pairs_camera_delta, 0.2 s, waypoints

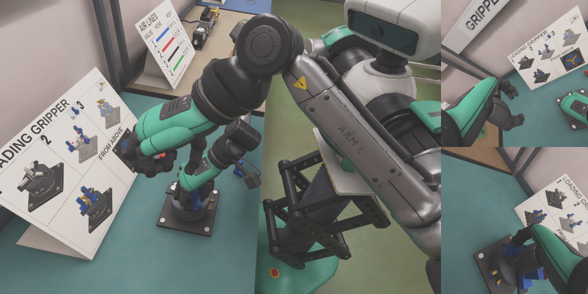R -66 135 623, -12 68 73, -93 19 -32, 20, tips 14 28 124, 24 63 125, 6 63 125, -10 43 56, -22 41 51. L -75 29 367, -10 72 69, 99 8 7, 41, tips 15 -19 124, 24 -75 125, 7 -75 126, -10 -40 66, -21 -39 60. Base. Camera 634, 10 -71 -70

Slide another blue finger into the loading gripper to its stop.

R: position x=-2 y=-3 z=+4 rotation rx=+0.1 ry=+0.2 rz=+0.0 grip=-15 thumb thumb_x=+2 thumb_y=+25 thumb_z=-9 index index_x=-1 index_y=-11 index_z=-3 middle middle_x=+0 middle_y=-14 middle_z=-6 ring ring_x=+0 ring_y=+0 ring_z=+0 little little_x=+0 little_y=+0 little_z=+0 | L: position x=+0 y=+0 z=+0 grip=-1 thumb thumb_x=+0 thumb_y=+0 thumb_z=+0 index index_x=+0 index_y=+0 index_z=+0 middle middle_x=+0 middle_y=+0 middle_z=+0 ring ring_x=+0 ring_y=+0 ring_z=+0 little little_x=+0 little_y=+0 little_z=+0 | base forward=+0 left=+0 turn_left=+0.0
